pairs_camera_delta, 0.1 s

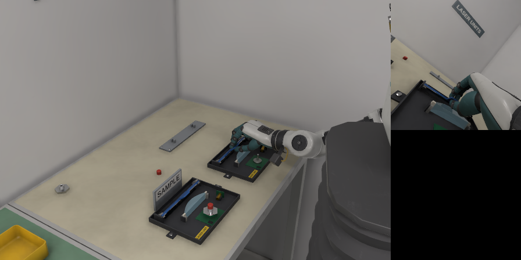R 124 48 1231, -51 44 74, -61 -79 5, 0, tips 15 38 124, 24 53 126, 7 53 125, -10 43 58, -21 41 52. Base. Camera 1477, -1 -88 -48

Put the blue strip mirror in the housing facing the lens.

position x=+0 y=+0 z=+0 grip=-1 thumb thumb_x=+1 thumb_y=+2 thumb_z=-1 index index_x=-1 index_y=-1 index_z=+0 middle middle_x=+0 middle_y=-1 middle_z=+0 ring ring_x=+0 ring_y=-1 ring_z=+0 little little_x=+1 little_y=-1 little_z=+1 | base forward=+0 left=+0 turn_left=+0.0
